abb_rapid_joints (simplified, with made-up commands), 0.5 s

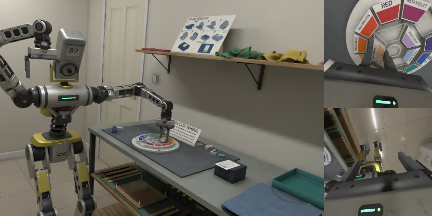R joints -8 144 54 96 -28 108 -132, 283 -190 450, 0 0 -100, 0 -100 0, 110. L joints 33 97 -46 94 -85 77 -62, 330 544 66, 0 0 -100, -88 -48 0, 32. Torso joints 384. Base. Camera 1523 -562 598, -73 65 -20, 65 76 9
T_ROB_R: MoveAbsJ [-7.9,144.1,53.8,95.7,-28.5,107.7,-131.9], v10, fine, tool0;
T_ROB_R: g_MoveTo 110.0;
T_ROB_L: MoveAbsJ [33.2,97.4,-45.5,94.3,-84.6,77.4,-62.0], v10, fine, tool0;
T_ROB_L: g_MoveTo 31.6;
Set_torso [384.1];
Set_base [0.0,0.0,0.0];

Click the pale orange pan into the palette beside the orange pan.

T_ROB_L: MoveAbsJ [31.9,96.3,-46.9,94.0,-85.4,74.8,-61.7], v40, fine, tool0;
T_ROB_L: g_MoveTo 0.0;
Set_base [-0.1,0.0,0.0];
